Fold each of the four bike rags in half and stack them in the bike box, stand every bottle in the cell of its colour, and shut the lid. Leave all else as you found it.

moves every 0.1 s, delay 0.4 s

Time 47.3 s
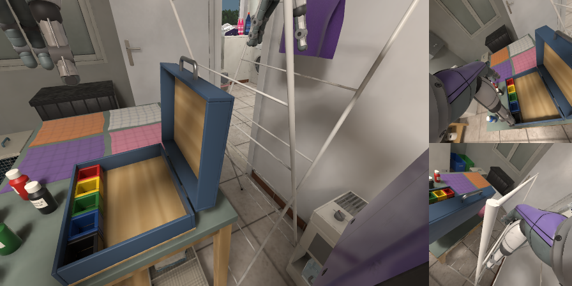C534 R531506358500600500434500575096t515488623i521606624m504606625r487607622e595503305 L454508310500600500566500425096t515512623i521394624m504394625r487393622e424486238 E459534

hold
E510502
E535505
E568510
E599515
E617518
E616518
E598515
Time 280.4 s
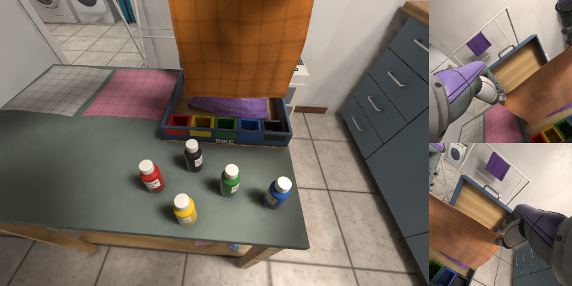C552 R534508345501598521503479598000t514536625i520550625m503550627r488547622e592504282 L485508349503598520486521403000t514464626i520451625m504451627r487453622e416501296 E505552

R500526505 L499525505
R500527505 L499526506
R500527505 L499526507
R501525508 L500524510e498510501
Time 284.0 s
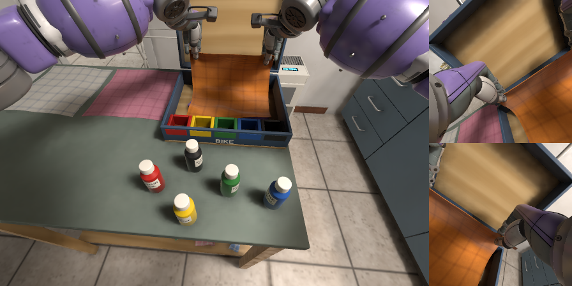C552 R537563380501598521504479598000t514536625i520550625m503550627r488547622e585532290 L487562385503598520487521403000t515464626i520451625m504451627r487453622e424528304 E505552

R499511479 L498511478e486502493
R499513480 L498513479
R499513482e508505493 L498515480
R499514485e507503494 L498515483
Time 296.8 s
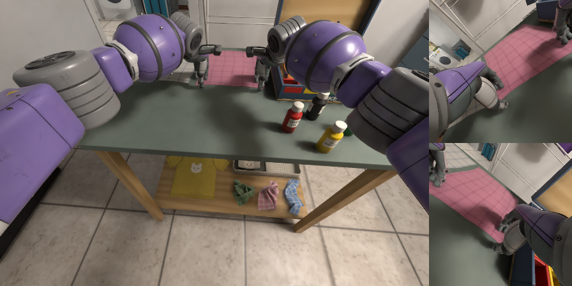C552 R540592393500600500503500600032t515524624i521570625m504573625r488568622e562540297 L490592397501600501486501401034t515476624i521430625m504426626r487429621e450538307 E505552

R500501499 L500501498m500505500
R500500498t500496501m500498501
R500501498r500501500 L500501498m500504500
R500501498i500502500m500497500
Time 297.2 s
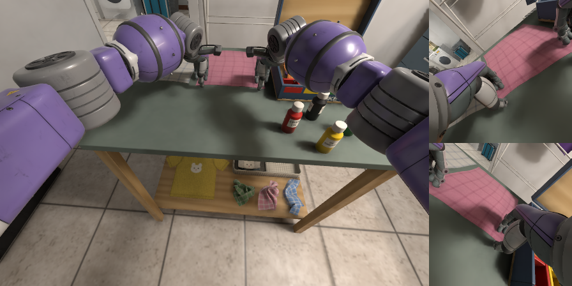C552 R540592393500600500503500600027t515527624i521567625m504572625r487567621e562540297 L490592397501600500486500401029t515474624i521431625m504427625r487431621e450538307 E505552

Ri500501500 L499501498
R500501498m500496499
R500501498i500499500 L500501498
R500501498 L500501498m500503499
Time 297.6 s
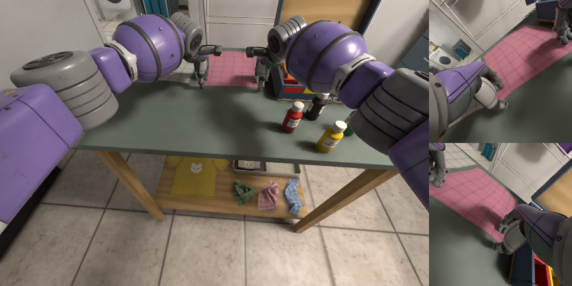C552 R540592393500600501503499600032t515524624i521569626m504572626r488571622e563540297 L490592397500600500486500401032t515477624i521430625m504429626r487429621e449539307 E505552

R500501498 L500501498
R500501498 L500501498
R500501498 L500501498
R500501498 L499500498m501501499
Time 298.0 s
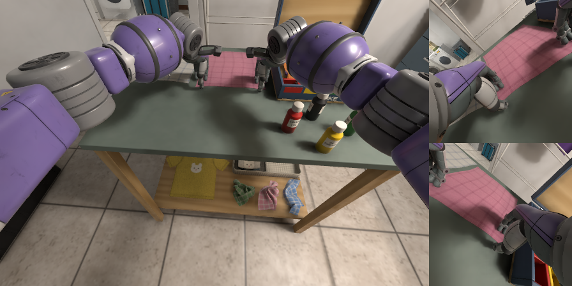C552 R540592392500600501503499600031t515524624i521570626m504570626r488571622e564540297 L490592396500600500486500401031t515477624i521430625m504430626r487429621e447539307 E505552

R500501498i500499499
L500500499
Lm500498501
Rm500499499 Li500501500m499498501
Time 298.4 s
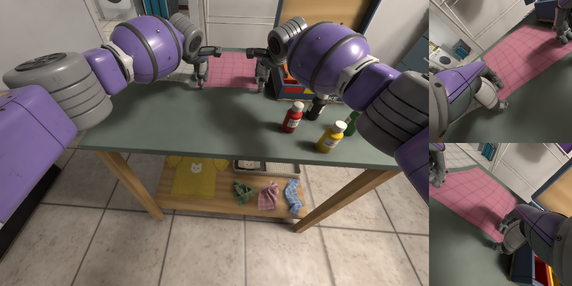C552 R540592391500600501503499600031t515524624i521570626m504569625r488571622e566540296 L490592395500600500486500401031t515477624i521430625m504431625r487429621e446539307 E505552

Lm499498501
Ri500501501
R499501497 L500501497
R499501494 L499501494m500498500
R499501491m500501501 L499501491m500499500
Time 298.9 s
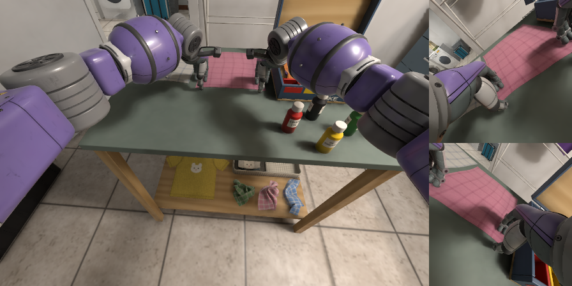C552 R540592391500600500503500600030t515524624i521569625m504569625r488571622e566541296 L489592395500600500486500401031t515477624i521430625m504431625r487429621e445539307 E505552

R499501489i500498500 L498501489e486498499
R498501487i500497499 L498501487
R498501485i500496499 L498501486m500502500
R498501485 L498501485
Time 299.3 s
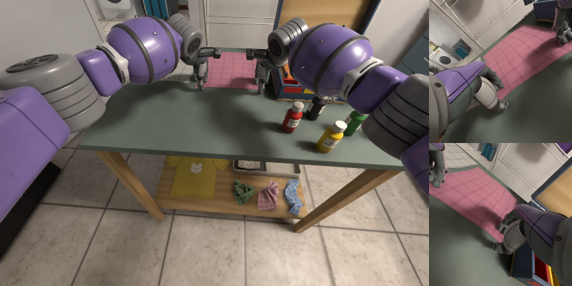C552 R539592389500600501503499600031t515524624i521572626m504569624r488571622e568541295 L489592393500600500486500401032t515477624i521430625m504429625r487429621e444539307 E505552

R498501485i501496499 L498501485m500502500
R498501485e513499495 L497501485m500503500
R498501485 L497501486
R498501485i500500501 L498501486
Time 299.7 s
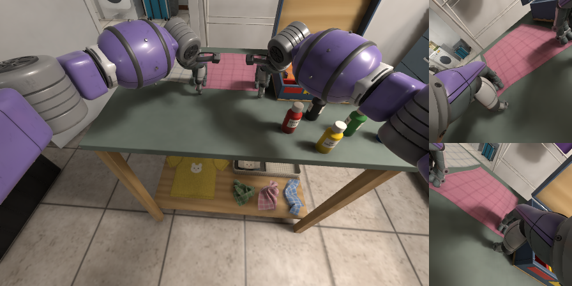C552 R538593384500600501503499600032t515524624i521571625m504570625r488571622e574542293 L489593388500600501486501401032t515477624i521430625m504428625r487429621e437539306 E505552

R498501485i499502501 L498501485m501504499
R498501485 L498501485
R498501485 L498501485
R498501486m500497499 L498500486
